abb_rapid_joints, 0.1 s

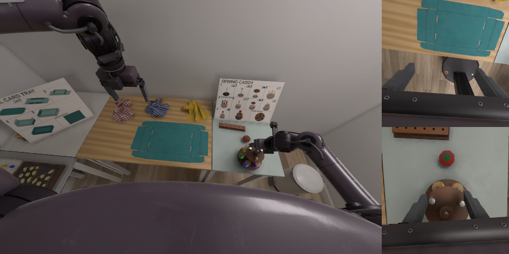R joints -14 53 -1 108 -59 -41 85, 421 -354 166, 34 0 -94, 1 -100 0, 66. L joints 139 45 -131 108 -77 30 145, 463 248 463, 0 0 -100, 0 -100 0, 110. Torso joints 875. Base. Camera 123 3 821, 52 3 -85, 5 -100 0
T_ROB_R: MoveAbsJ [-13.7,52.8,-1.4,108.4,-59.5,-41.0,84.8], vmax, fine, tool0;
T_ROB_R: g_MoveTo 65.8;
T_ROB_L: MoveAbsJ [138.7,44.6,-131.1,108.1,-76.6,29.8,144.8], vmax, fine, tool0;
T_ROB_L: g_MoveTo 110.0;
Set_torso [874.9];
Set_base [0.0,0.0,0.0];

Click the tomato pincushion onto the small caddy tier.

T_ROB_R: MoveAbsJ [-1.7,51.6,-7.3,99.3,-64.2,-37.2,76.5], vmax, fine, tool0;
T_ROB_R: g_MoveTo 69.1;
T_ROB_L: MoveAbsJ [138.9,44.8,-131.1,108.4,-76.7,29.8,144.8], vmax, fine, tool0;
Set_base [0.0,-0.1,0.0];
